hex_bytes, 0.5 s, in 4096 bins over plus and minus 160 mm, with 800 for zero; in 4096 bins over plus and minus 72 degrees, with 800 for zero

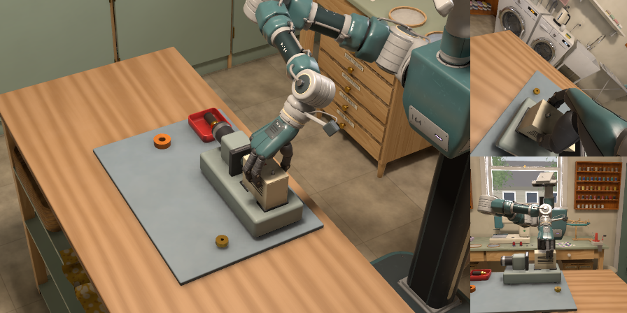R 108 1163 1287, 0 100 2, -88 1 -48, 50, tips 15 14 124, 23 79 125, 6 79 125, -10 43 56, -22 42 51. Base. Camera 1304, 2 65 76, 100 -3 0

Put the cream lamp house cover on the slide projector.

8027FD8447F77F57FFA2F800800800800800800800800800800800800800800800800800800
